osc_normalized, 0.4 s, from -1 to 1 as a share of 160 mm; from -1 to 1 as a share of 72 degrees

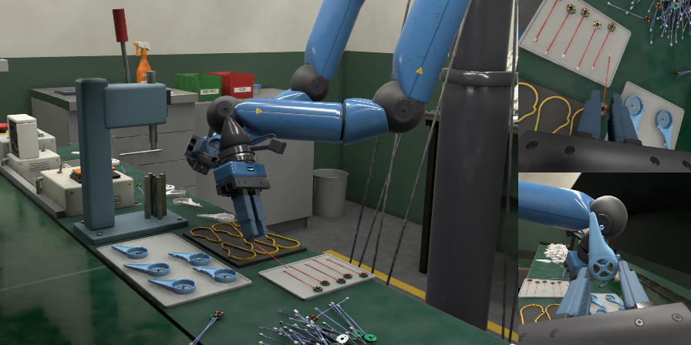R 489 -3 175, 7 97 24, 88 -17 44, 39. L 459 198 71, -10 51 -85, 83 52 21, 15. Base. Camera 740 1178 426, -28 -93 -24, -96 28 1

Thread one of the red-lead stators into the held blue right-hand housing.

[0.000, 0.000, 0.000, 0.000, 0.000, 0.000, 0.38, 0.182, -0.263, 0.260, -0.203, -0.206, 0.473, 0.83, 0.000, 0.000, 0.000]
